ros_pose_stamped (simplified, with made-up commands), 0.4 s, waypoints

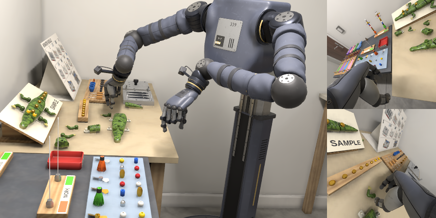R 419 -342 54, -1 0 -100, -15 -99 0, 14, tips 15 26 124, 15 67 125, 7 43 74, -10 40 66, -22 39 59. L 420 100 103, 0 0 -100, -100 0 0, 34, tips 15 -13 124, 15 -80 125, 6 -43 74, -10 -41 66, -21 -39 60. Base. Camera 1177 1020 527, -58 -76 -29, -81 59 9
right_pose: {position: {x: 0.4195, y: -0.3416, z: 0.0542}, orientation: {x: -0.997, y: 0.076, z: 0.003, w: 0.001}}
right_gripper: {position: 0.0140}
right_thumb: {thumb_x: 0.0151, thumb_y: 0.0263, thumb_z: 0.1243}
right_index: {index_x: 0.0154, index_y: 0.0672, index_z: 0.1251}
right_middle: {middle_x: 0.0066, middle_y: 0.0434, middle_z: 0.0740}
right_ring: {ring_x: -0.0099, ring_y: 0.0401, ring_z: 0.0659}
right_little: {little_x: -0.0216, little_y: 0.0393, little_z: 0.0594}
left_pose: {position: {x: 0.4201, y: 0.0995, z: 0.1032}, orientation: {x: 0.706, y: -0.708, z: 0.000, w: 0.000}}
left_gripper: {position: 0.0340}
left_thumb: {thumb_x: 0.0153, thumb_y: -0.0127, thumb_z: 0.1242}
left_index: {index_x: 0.0151, index_y: -0.0802, index_z: 0.1255}
left_middle: {middle_x: 0.0063, middle_y: -0.0432, middle_z: 0.0739}
left_ring: {ring_x: -0.0098, ring_y: -0.0406, ring_z: 0.0662}
left_little: {little_x: -0.0211, little_y: -0.0390, little_z: 0.0595}
base: {forward: 0.0000, left: 0.0000, turn_left: 0.000}

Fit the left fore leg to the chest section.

right_pose: {position: {x: 0.4199, y: -0.3418, z: 0.0186}, orientation: {x: -0.997, y: 0.071, z: 0.003, w: 0.001}}
right_gripper: {position: 0.0135}
right_thumb: {thumb_x: 0.0148, thumb_y: 0.0264, thumb_z: 0.1249}
right_index: {index_x: 0.0151, index_y: 0.0668, index_z: 0.1257}
right_ring: {ring_x: -0.0099, ring_y: 0.0402, ring_z: 0.0657}
right_little: {little_x: -0.0214, little_y: 0.0393, little_z: 0.0595}
left_pose: {position: {x: 0.4203, y: 0.0996, z: 0.1030}, orientation: {x: 0.706, y: -0.708, z: 0.000, w: 0.000}}
left_thumb: {thumb_x: 0.0150, thumb_y: -0.0125, thumb_z: 0.1241}
left_index: {index_x: 0.0147, index_y: -0.0804, index_z: 0.1254}
left_middle: {middle_x: 0.0063, middle_y: -0.0437, middle_z: 0.0734}
left_ring: {ring_x: -0.0099, ring_y: -0.0406, ring_z: 0.0657}
left_little: {little_x: -0.0215, little_y: -0.0387, little_z: 0.0590}
